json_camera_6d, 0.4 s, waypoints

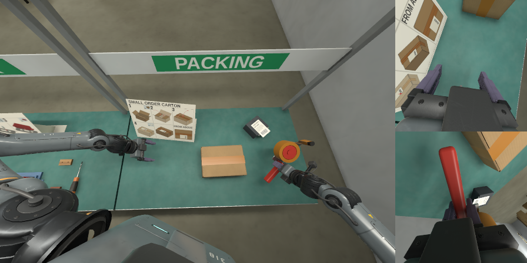R 434 184 711, -4 -13 99, -79 -61 -11, 26. L -267 118 773, 50 29 82, 5 93 -36, 88. Base. Head 22 69. Camera 1728, 0 -36 -93
{"right": {"position": [0.434, 0.184, 0.711], "rotation": [-0.618, 0.782, 0.082, -0.785, -0.609, -0.110], "gripper": 0.026}, "left": {"position": [-0.267, 0.118, 0.773], "rotation": [0.866, -0.221, -0.448, 0.051, 0.931, -0.360], "gripper": 0.088}, "base": [0.000, 0.000, 0.000], "head": [0.385, 1.202]}

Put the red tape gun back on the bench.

{"right": {"position": [0.516, 0.216, 0.754], "rotation": [-0.243, 0.964, -0.109, -0.970, -0.244, 0.009], "gripper": 0.000}, "left": {"position": [-0.267, 0.118, 0.773], "rotation": [0.866, -0.221, -0.448, 0.051, 0.931, -0.361], "gripper": 0.088}, "base": [0.000, 0.000, 0.000], "head": [0.383, 1.202]}
